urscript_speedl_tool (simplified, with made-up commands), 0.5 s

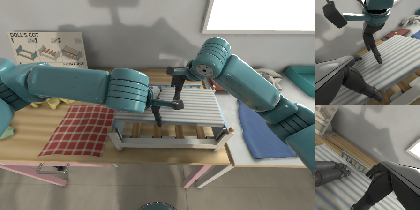R 71 339 371, -21 98 -4, 0 4 100, 96, tips 24 -31 114, 21 86 126, 4 86 126. L 3 340 266, 21 98 -1, 0 -1 -100, 96, tips 19 -2 126, 26 -140 101, 4 -153 102. Base. Head 0 49. Camera 1297, 0 75 66, 100 0 0

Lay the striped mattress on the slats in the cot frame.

right: speedl(in_tool([0.001, 0.001, 0.003, 0.00, 0.00, 0.00]), a=5)
right: rq_move(0)
right: set_thumb([0.000, 0.000, 0.000])
right: set_index([-0.001, 0.005, -0.003])
right: set_middle([-0.001, 0.002, -0.004])
left: speedl(in_tool([0.000, 0.001, 0.001, 0.00, 0.00, 0.00]), a=5)
left: rq_move(0)
left: set_thumb([0.005, 0.000, 0.000])
left: set_index([0.000, 0.000, 0.000])
left: set_middle([0.000, 0.000, 0.000])
set_base([0.000, 0.000, 0.000])
set_head([0.00, 0.00])
